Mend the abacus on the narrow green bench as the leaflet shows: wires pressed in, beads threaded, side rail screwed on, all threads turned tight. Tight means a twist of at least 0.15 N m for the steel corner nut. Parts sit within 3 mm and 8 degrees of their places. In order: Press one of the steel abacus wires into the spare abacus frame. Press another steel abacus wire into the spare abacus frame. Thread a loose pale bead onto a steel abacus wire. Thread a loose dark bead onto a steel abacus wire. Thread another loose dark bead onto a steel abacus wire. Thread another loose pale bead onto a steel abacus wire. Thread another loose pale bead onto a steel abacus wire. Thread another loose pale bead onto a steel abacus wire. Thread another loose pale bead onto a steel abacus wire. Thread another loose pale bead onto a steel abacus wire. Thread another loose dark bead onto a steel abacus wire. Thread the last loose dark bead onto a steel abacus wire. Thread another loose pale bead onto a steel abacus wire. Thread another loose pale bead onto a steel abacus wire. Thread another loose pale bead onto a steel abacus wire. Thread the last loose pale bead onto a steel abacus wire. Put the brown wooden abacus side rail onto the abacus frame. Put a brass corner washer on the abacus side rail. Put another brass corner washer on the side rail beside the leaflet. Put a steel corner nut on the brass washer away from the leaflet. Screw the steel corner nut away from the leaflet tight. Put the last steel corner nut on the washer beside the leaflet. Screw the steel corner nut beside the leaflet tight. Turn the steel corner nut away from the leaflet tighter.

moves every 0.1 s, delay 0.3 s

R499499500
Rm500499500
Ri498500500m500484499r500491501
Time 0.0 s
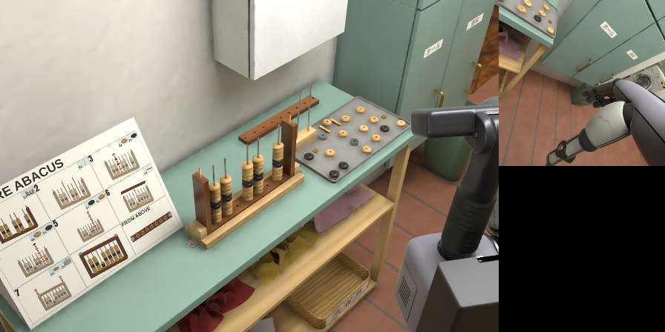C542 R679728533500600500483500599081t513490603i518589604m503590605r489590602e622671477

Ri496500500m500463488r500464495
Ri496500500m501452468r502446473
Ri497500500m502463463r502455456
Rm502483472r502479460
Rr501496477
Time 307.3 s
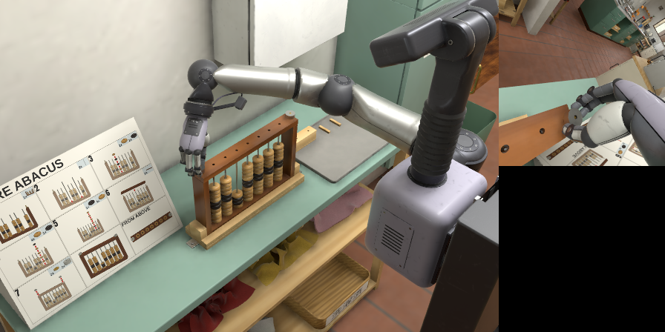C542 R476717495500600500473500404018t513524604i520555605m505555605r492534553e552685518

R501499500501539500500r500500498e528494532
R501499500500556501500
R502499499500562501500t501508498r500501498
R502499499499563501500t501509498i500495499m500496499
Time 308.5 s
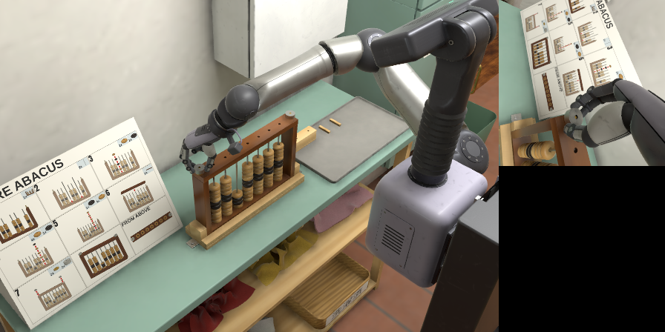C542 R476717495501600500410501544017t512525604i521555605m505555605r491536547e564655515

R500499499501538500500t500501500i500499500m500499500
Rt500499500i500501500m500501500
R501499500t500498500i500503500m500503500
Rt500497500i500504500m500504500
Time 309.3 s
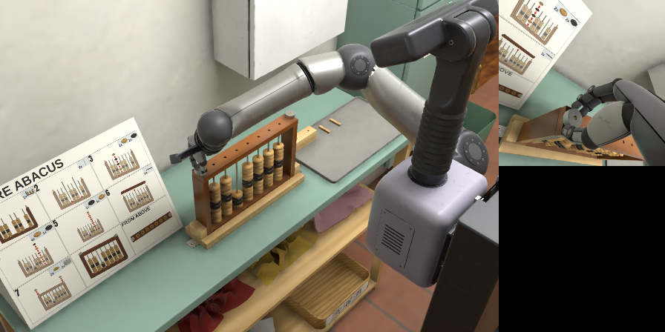C542 R476717495500600500465500594024t512521604i520558605m505558605r491536547e554655498

R500499500500470500500r500499504
R501499500500449500500r500499504e526494540
R502499500499437500500r500499504
R502500500499434500500r500499504
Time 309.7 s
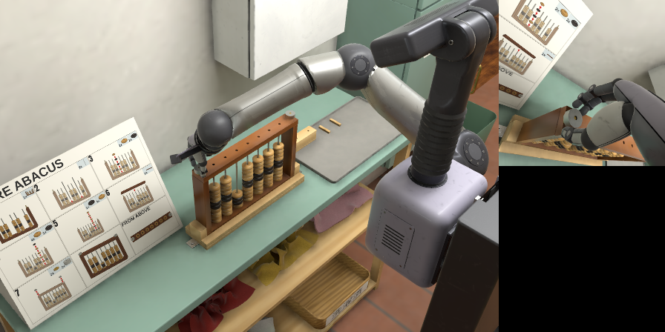C542 R476717495501600500459500591028t512519604i520560605m505559605r492535550e556654500

R500500500499434500500e523527553
R499500500500435501500
R499500500500437501500e507551542
R499499500499438501500
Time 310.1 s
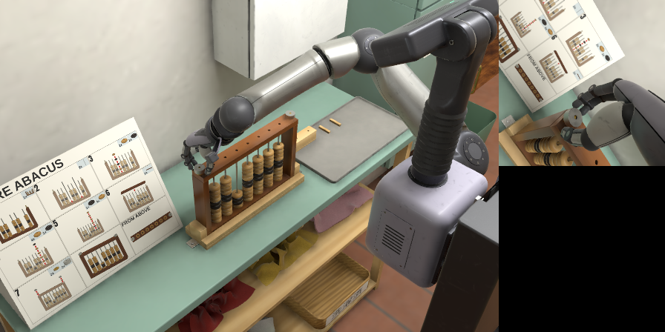C542 R476717495501600500408501539028t512519604i520560605m505560605r492534555e566656518

R499500501499437500500e486557515
R499500500500436500500t500503500i499496500m500497500
R500500499500436500500t500504500i499495500m500496500
R500499498500437500500t500504500i500495500m500496500
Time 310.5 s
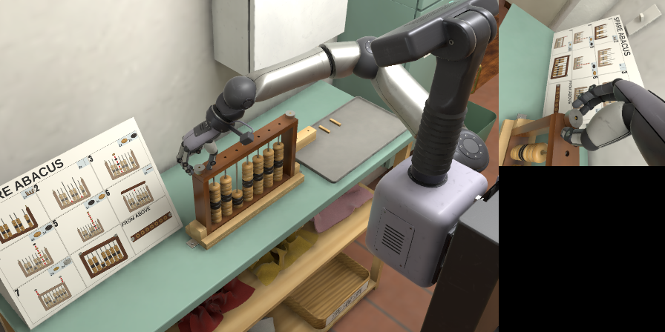C542 R476717495501600500407501463028t512519604i520560605m505560605r492534556e566674529

R500499498499452501500t500504500i500497500m500495500
R501499498499473501500t500503500i500499499
Rt500501500i500498500m500500499
Rt500506498i499496499m500499499r500500499
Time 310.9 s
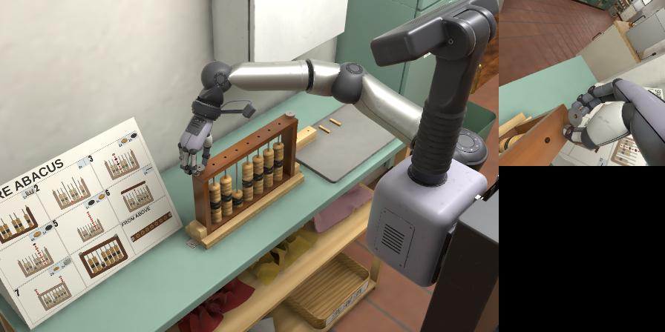C542 R475717495501600500465500406021t513523604i520556606m505555605r492534556e554684520

Rt500508498i499495499m500497499r500500497
Rt501506498
R500499499501501500500t501506499m500496499
R500499500501516500500i500496499r500500498e512502515
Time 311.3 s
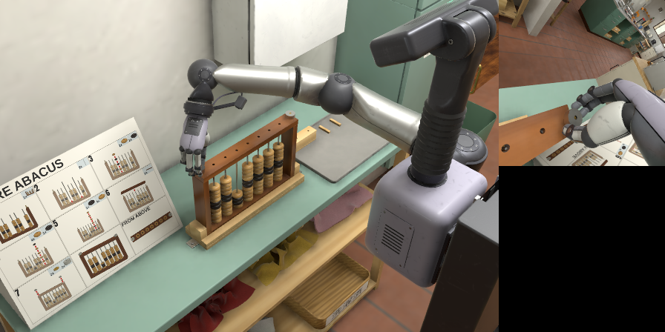C542 R476717495500600499473499404019t513524604i520556605m505556605r492534555e552684518

R500499500501538500500r500500498
R501500500500555500500t500507498r500500498
R502500499499562501500e538473529
R502500498499563501500t501509498i499495499m500495498r500500498
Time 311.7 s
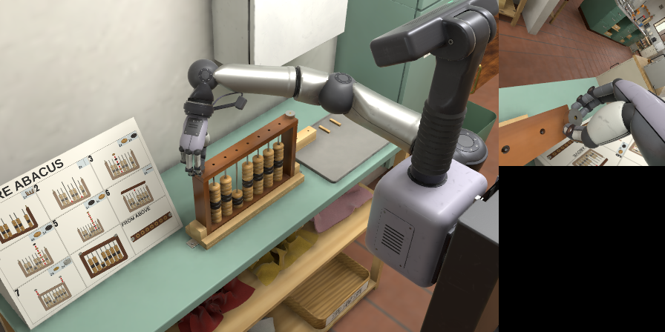C542 R475717495500600501463501407019t513523604i520555605m505555605r492534552e556684523

R502499498499563501500t502510498
R501499499500562501500r500501498
R501500499500563501500r500501498
R500500499500564501500e490454453
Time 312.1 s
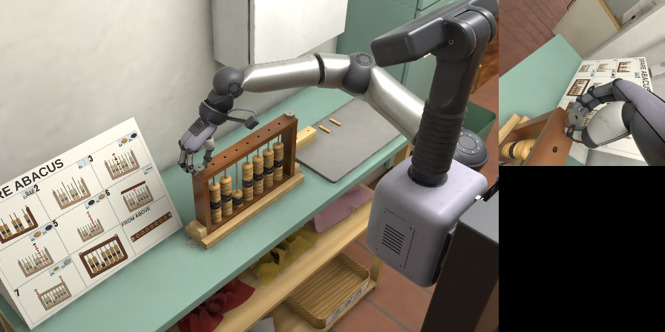C542 R476717495501600501410501457018t512524604i520555605m505555605r492534550e567671529

R500500499500566501500
R500500500500568501500e475481445
R500499500501569500500r500501499
R500499499501562500500t501506498i499496499m500496499e469505452
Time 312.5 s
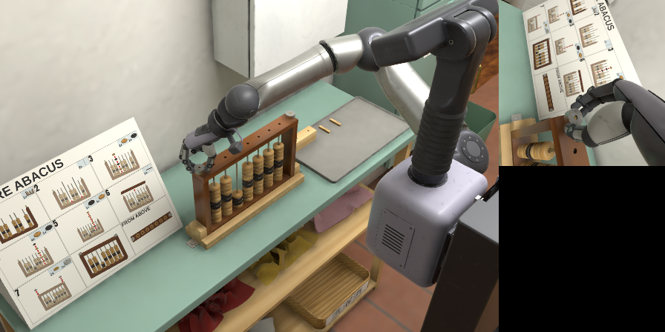C542 R476717495501600500405501532018t512525604i521555605m505555605r492535548e565654514

R500499499501540500500t500502500i500499500m500499500r500500501
Rt500499500i500501500m500501500r500499501
Rt500498500i500503500m500503500
Rt501497500i500504500m500504500
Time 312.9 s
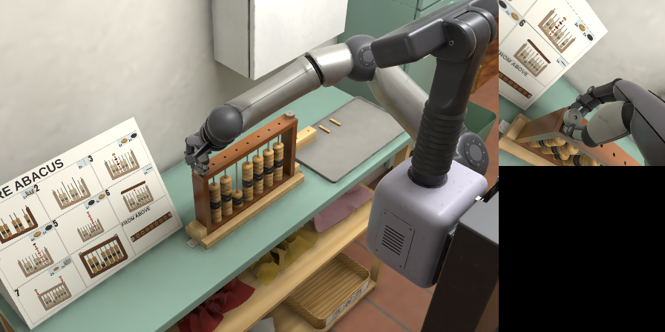C542 R476717495501600500457500590018t512524604i520555605m506555605r492536547e555653497

R500500499i500504500
Rt500498500
Rt500498500m500501500r500499503
Rr500499505
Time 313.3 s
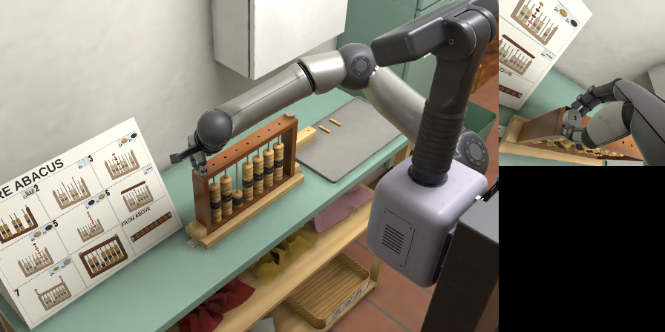C542 R476717495501600500464500593024t512521605i521558605m506558605r492535548e554654496

Rm500501500
R500499500500494500500i499500500r500500504
R500500500500473500500r500500503
R501500500500451500500e525493538
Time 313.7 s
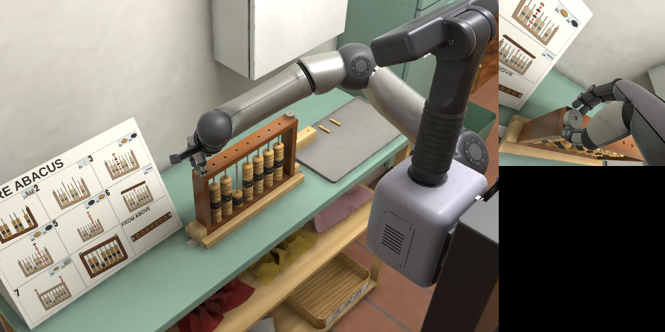C542 R476717495501600500464500593028t512519605i521560606m506559605r492534551e554654496

R502499500499437500500
R502499500499434500500e529512557
R501499500499434500500
R500500500500435501500e516539552
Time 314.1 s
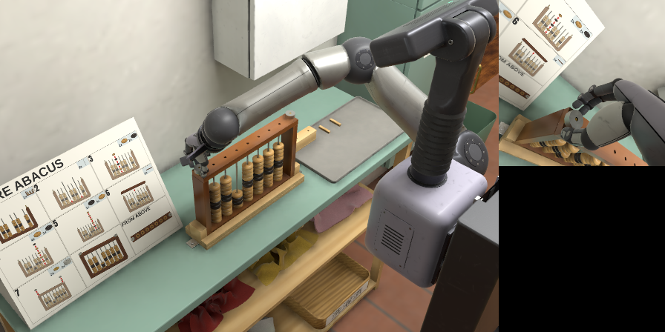C542 R476717495501600500432500574029t512519605i520560606m506560605r492534555e561652507

R499500500500436501500e508552545
R499499500499437501500
R499499501499438500500e487557517
R499500500499437500500t501503500i500497500m500497500
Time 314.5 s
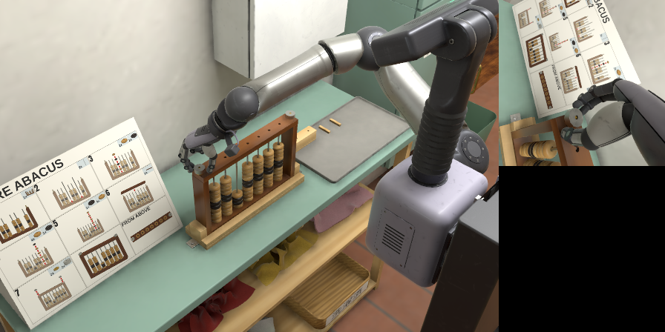C542 R476717495501600501400501502029t512519605i520560606m506560605r492534555e568663525

R499500499500436500500t501505500i500494500m500495500
R499500498500437500500t500505500m500495500
R500499498499450501500t500505500i500495500m500495500
R501500498499471501500t500502499i500498499m500499499
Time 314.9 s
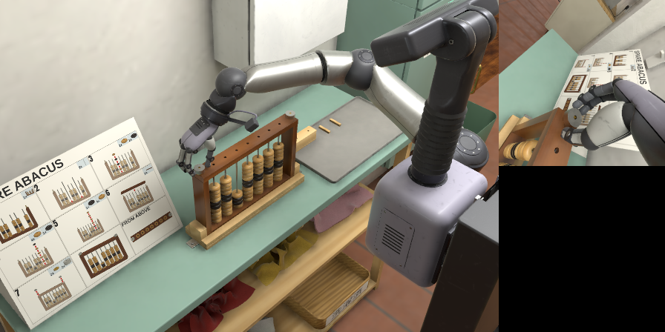C542 R476717495501600500427501432026t512520605i520559606m506559605r492534555e561681527

Rt500506498i500496499m500498499r500500499
Rt501511497i499495498m500497498r500500497
R501499500501500500500
Rt501511497i499493498m499495498
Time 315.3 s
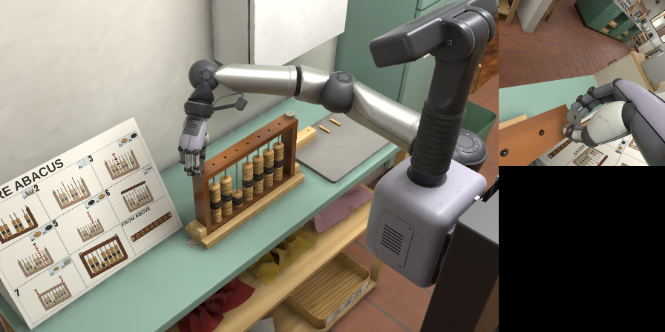C542 R475717495500600499472499404020t513522605i520556606m506554605r492534555e552684518

R501499499501514500500r500500498e512501515
R501499499501536500500r500500498
R501499500500554500500m500497499r500500498
R502499500500562501500e538473529
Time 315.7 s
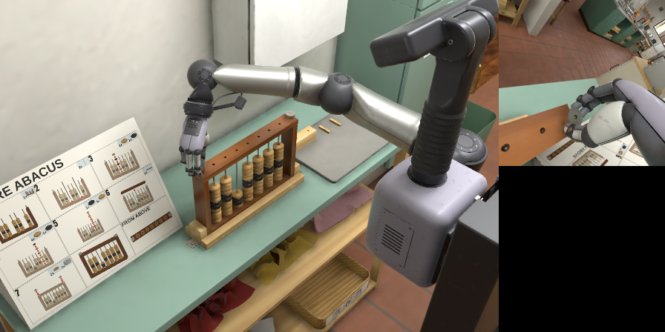C542 R476717495500600500472500404018t513524604i520555605m505554604r492534552e553684519

R502499499499563501500r500501498
R501499498499562501500
R501499498499562501500
R501499498500562501500t504509498r500501498
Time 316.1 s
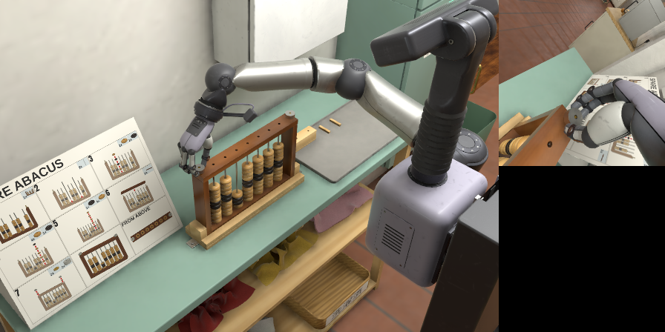C542 R476717495501600501421501439017t511525604i521555605m505553604r492534550e565676529

R501499499501562501500
R500499499501564501500
R499499500501566500500e476477443
R499499499501568500500
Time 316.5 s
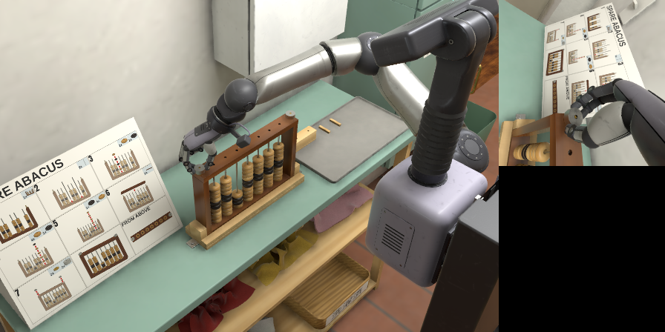C542 R476717495501600499402501520017t511525604i520555605m505553604r492535547e567656519

R499499499502565500500t503507499i499495499m500498500r500501500e468506449
R500499498502545500500t501503500i500498500m500499500r500501500
R500499499501523500500t500499500i500501500m500501500r500499500
Rt500498500i500502500m500502500r500499500
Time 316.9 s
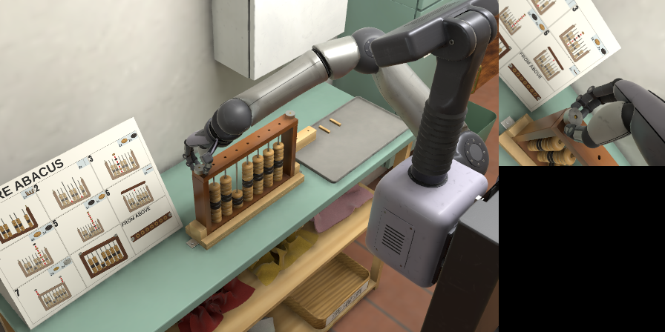C542 R476717495500600499439501579017t511525604i520555605m505553604r492535547e558651500

Rt501497500i500504500m500504500
R500499499501500500500t501497500i500504500
hold
Rr500499502
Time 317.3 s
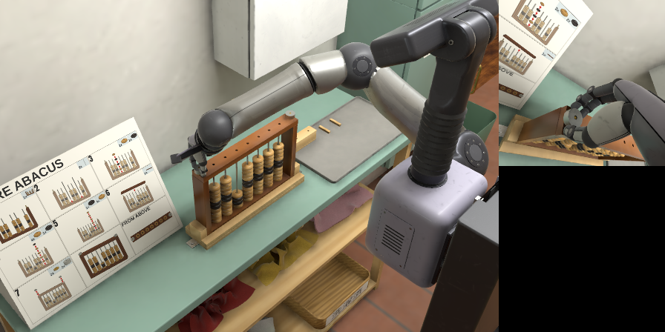C542 R476717495500600499465501594021t511522604i521556605m505555605r492535547e555653495

Rt501499500m500502500r500499504
Rt501499500r500500506
R500500500500496500500i499500500r500499505
R500500500500477500500r500500504
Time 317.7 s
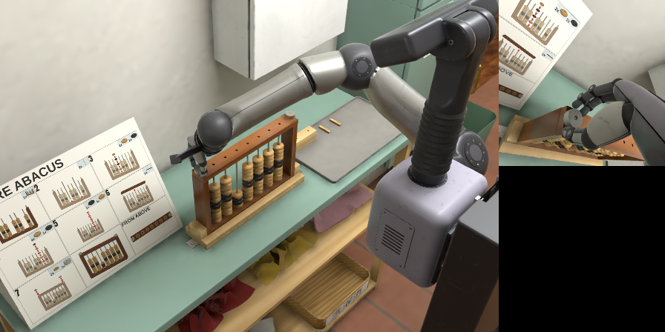C542 R476717495500600500465500594026t511520604i521560605m505558605r492535548e555653495

R501499500500455500500t500499500e523492535
R502499500499439500500r500500502
R502499500499434500500
R501499500500435500500e524521556
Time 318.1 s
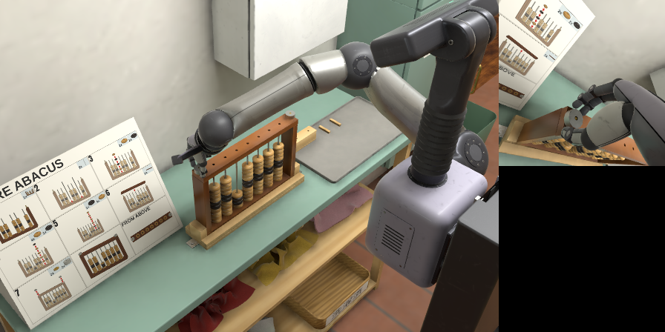C542 R476717495500600500451500587028t512519604i520560605m505560605r492534554e558651500

R500499500500436500500
R499500500500438500500e509551550
R499500501499438501500
R499500501499438500500
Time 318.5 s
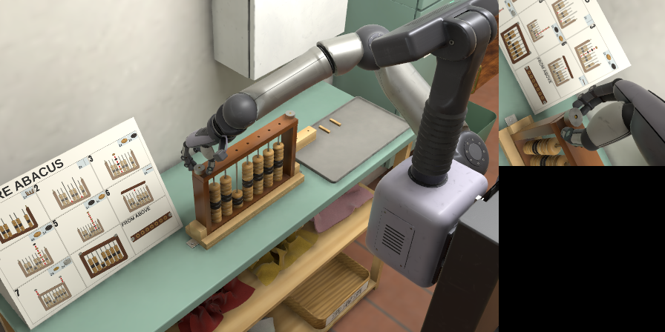C542 R476717495501600500403501526028t512519604i520560605m505560605r492534555e567656519

R499499500499437500500
R499499499500436500500t500505500i500495500m500496501e469543488
R499500498500437501500
R500500498499445501500i500494500m500496500
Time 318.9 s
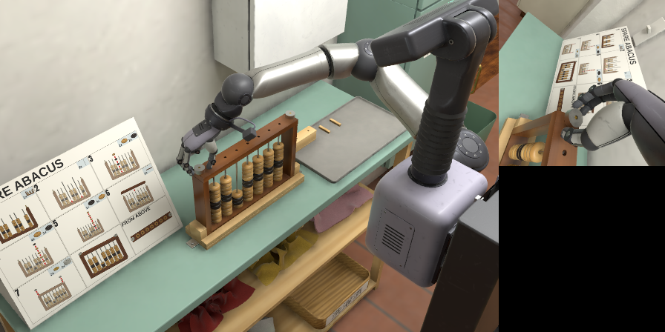C542 R476717495501600500412501452028t512519604i520560605m505560605r492534555e565675529

R501500498499465501500t500504500i500499500m500496500
Rt501503499i500498499m500498499
R501499500501496500500t501507498i500496499m500497499r500500498
Rt501510497i499494498m500496498
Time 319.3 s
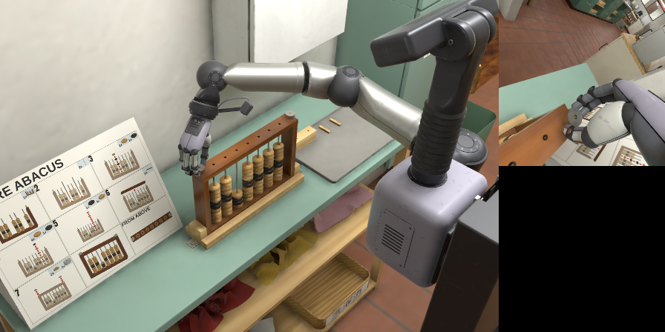C542 R475717495500600500466500406020t512523604i520556606m505556605r492534555e553684519

Rr500500497
R501499499t501510498i499493498m500495498
Rr500500498
Rr500500498
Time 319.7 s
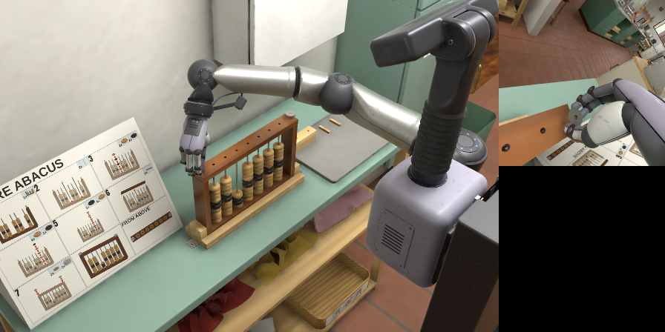C542 R476717495500600500473500404017t513524604i520555605m505554605r492534553e552684518

R501499499500508500500r500500498
R501499499500529500500e522496526
R501499500500549500500t501510497r500500498
R502499500500560501500
R502499499500563501500
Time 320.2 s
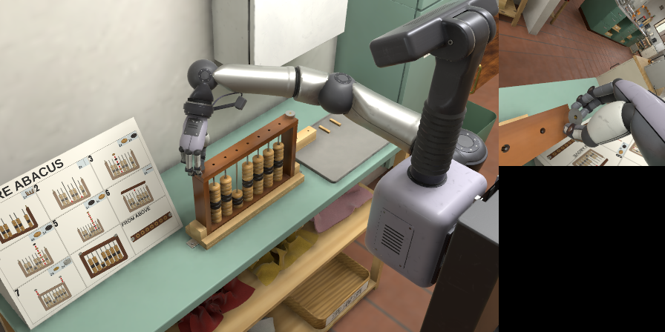C542 R476717495500600500467500405017t512524604i520555605m505553605r492534551e555683521

R502499498499563501500r500501498
R502499498499562501500e515442481
R501499499500562501500
R501499499500562501500e495451454
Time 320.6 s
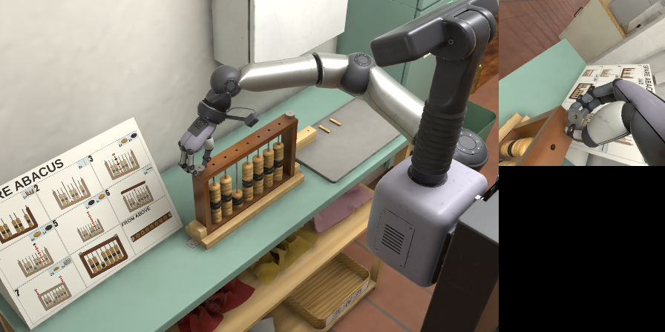C542 R476717495501600501413501450017t512525604i520555605m505553604r492534549e567670528

R500499500501563501500t503510497r500501499
R500499500501565501500e479475443
R500499500501567500500
R500499499501568500500t502509498m500497499e468503447
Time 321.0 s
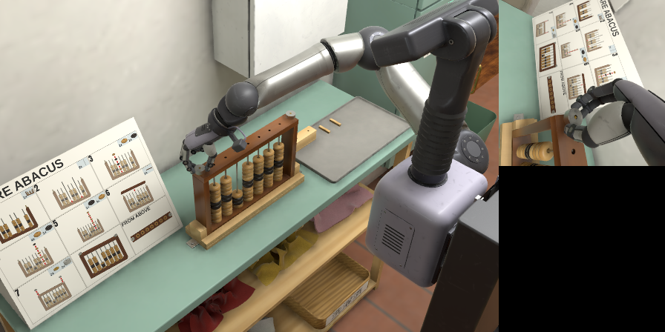C542 R476717495501600499403501524017t511525604i520555605m505553604r492535547e566653514

R500499499502552500500t501504499i500497499m500499499e473511463
R500499499502529500500t499500500i500501500m500501500
Rt500499500i500502500m500502500
Rt501497500i500503500m500503500
